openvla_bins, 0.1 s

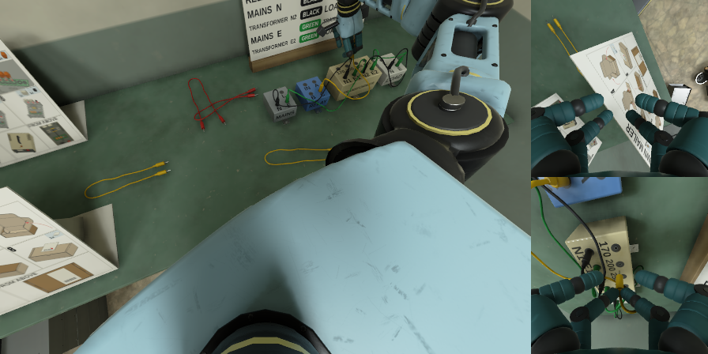R 275 -419 666, 34 30 89, -21 -90 38, 33, tips 19 -24 109, 19 24 109, -19 9 129, -19 -8 129. L -515 62 259, 0 38 92, -13 92 -38, 32, tips 19 24 109, 19 -24 109, -19 -17 131, -19 17 131. Base. Head -40 68. Camera 592, 0 -38 -93

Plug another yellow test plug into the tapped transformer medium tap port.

128 129 131 131 125 129 74 128 128 128 128 128 128 128 128 128 128 128 128 128 128 128 128 128 128 73 128 128 128 128 128 128 128 128 128 128 128 128 128 128 128 128 128
